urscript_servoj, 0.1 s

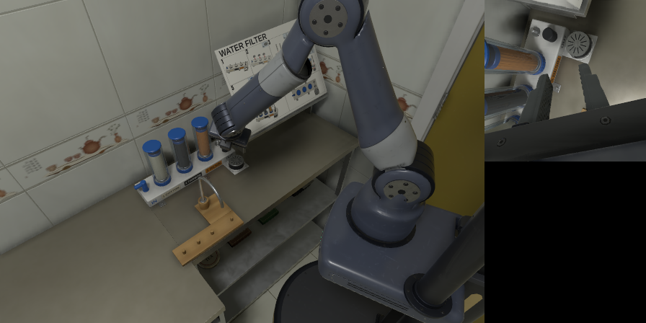R joints -6 37 101 -55 39 -49, 523 -69 980, 30 -49 -82, -95 -20 -23, 34. Torso joints 571. Base. Camera 141 544 1614, 35 -62 -71, -89 -46 -3
servoj([-0.0984, 0.6501, 1.7640, -0.9657, 0.6776, -0.8547])
rq_move(176)
set_torso([0.571])
set_base([0.000, 0.000, 0.0000])

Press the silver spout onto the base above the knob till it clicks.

servoj([-0.1788, 0.6209, 1.7290, -0.8751, 0.7739, -0.7305])
